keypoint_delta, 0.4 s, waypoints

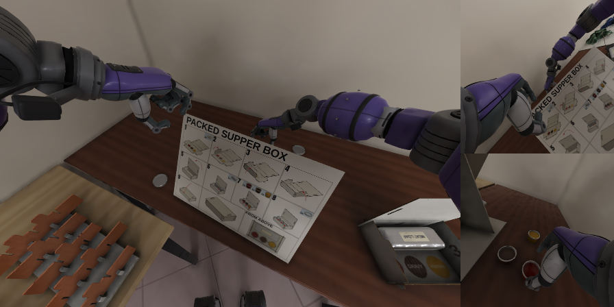R 123 457 439, -19 97 -15, -77 -5 64, 41, tips 15 8 124, 15 85 125, 6 44 73, -10 41 65. L -115 206 266, 20 96 18, -73 27 -63, 15, tips 17 -26 106, 17 -68 108, 6 -44 74, -10 -40 66. Base. Head -5 50. Camera 1329, 0 77 64, 100 0 0

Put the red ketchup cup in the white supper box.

R500537499504500498497500504t500499500i500503500m500500501r500500501 L500501500496500497503498503t500500500i500500500m500500500r500500500 B500500500
